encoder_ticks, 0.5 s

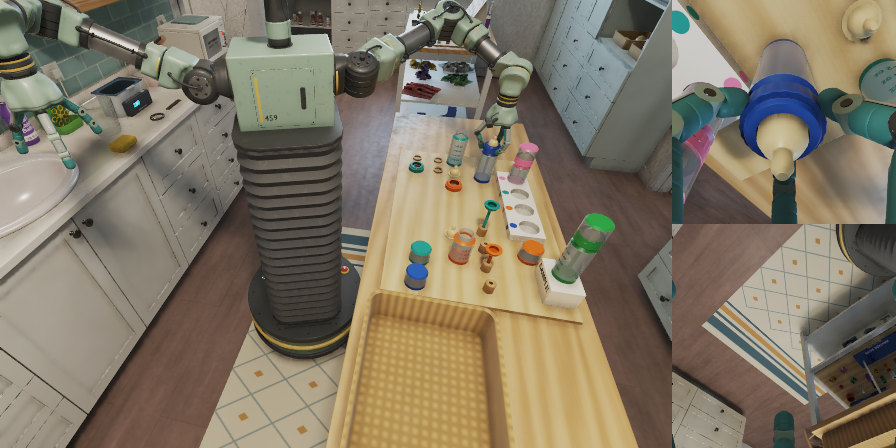R joints 6 118 10 107 -99 119 70, 321 -469 393, 0 0 -100, 0 100 0, 142, tips 0 -82 147, 71 41 147, -71 41 147. L joints 67 130 -93 100 -100 79 -166, 50 681 150, 0 0 -100, -36 -93 0, 51, tips 0 33 146, 29 -17 146, -30 -17 146. Torso joints 431. Base. Camera 1047 31 780, -73 8 -68, 12 99 0
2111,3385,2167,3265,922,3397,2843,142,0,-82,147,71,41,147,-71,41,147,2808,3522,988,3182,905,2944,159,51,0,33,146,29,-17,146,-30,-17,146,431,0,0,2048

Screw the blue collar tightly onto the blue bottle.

2111,3385,2167,3265,923,3397,2843,142,0,-82,147,71,41,147,-71,41,147,2808,3523,992,3185,901,2950,284,72,0,44,146,39,-23,146,-39,-22,146,431,0,0,2048
